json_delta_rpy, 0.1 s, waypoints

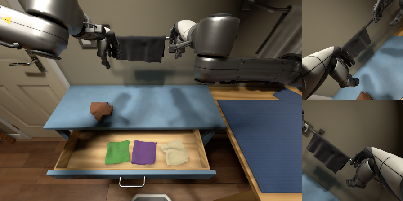R 622 -93 1188, 52 9 -85, 84 13 53, 47, tips 13 19 134, 25 83 136, 7 83 135, -11 83 132. L 575 148 1164, 11 -3 -99, -96 26 -12, 49, tips 13 -19 134, 25 -84 135, 6 -83 135, -11 -84 131. Base. Head 0 47. Camera 135 0 1412, 68 0 -73, 0 -100 0

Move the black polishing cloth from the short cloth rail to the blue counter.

{"right": {"position": {"x": 7.6, "y": 14.5, "z": 18.9}, "rotation": {"roll": 0.4, "pitch": -2.3, "yaw": -0.7}, "thumb": {"thumb_x": -0.4, "thumb_y": -0.2, "thumb_z": 0.0}, "index": {"index_x": 0.0, "index_y": -0.7, "index_z": 0.0}, "middle": {"middle_x": 0.0, "middle_y": 0.4, "middle_z": 0.0}, "ring": {"ring_x": 0.0, "ring_y": 0.2, "ring_z": 0.0}}, "left": {"position": {"x": 15.5, "y": -0.3, "z": 38.5}, "rotation": {"roll": 0.5, "pitch": 2.3, "yaw": 3.1}, "thumb": {"thumb_x": -0.1, "thumb_y": -0.2, "thumb_z": 0.0}, "index": {"index_x": 0.0, "index_y": 0.7, "index_z": 0.0}, "middle": {"middle_x": 0.0, "middle_y": -0.8, "middle_z": 0.0}, "ring": {"ring_x": 0.0, "ring_y": -0.7, "ring_z": -0.1}}, "base": {"forward": 0.0, "left": 0.1, "turn_left": 0.0}, "head": {"pan": -0.1, "tilt": 0.0}}
